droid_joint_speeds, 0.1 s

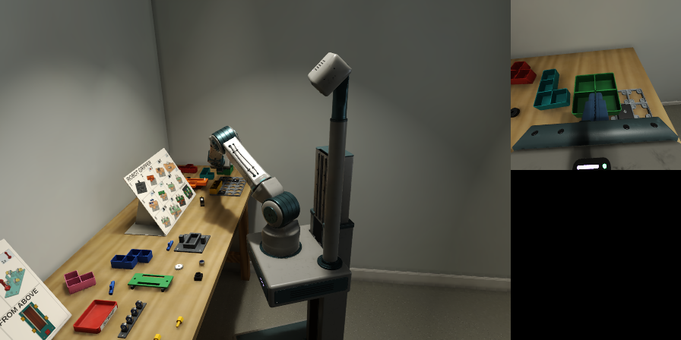R joints 59 52 -26 79 128 -18 90, 157 -755 85, -30 -74 -59, -92 38 0, 1. Torso joints 479. Base. Camera 416 1083 771, -22 -91 -35, -97 24 -2

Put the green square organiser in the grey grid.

[-0.19, 0.13, -0.26, 0.16, -0.08, 0.20, 0.31, 1.00, -0.001, 0.000, 0.000, 0.00]
